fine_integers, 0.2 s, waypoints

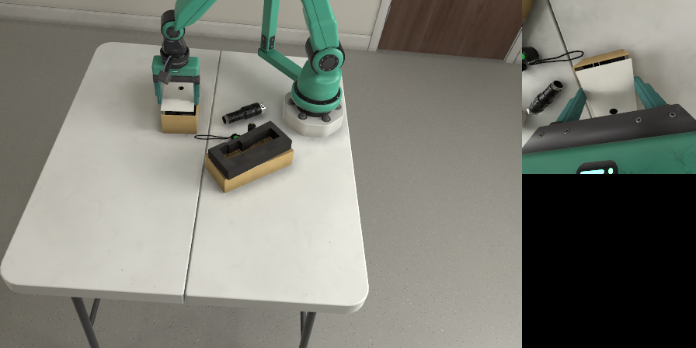R 306 -213 81, 0 0 -100, 76 -65 0, 84. Camera 860 618 920, -49 -45 -75, -73 68 7
30622,-21340,8081,-28544,-13095,11,8365

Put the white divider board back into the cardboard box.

30555,-21030,7881,-28546,-13079,15,7979
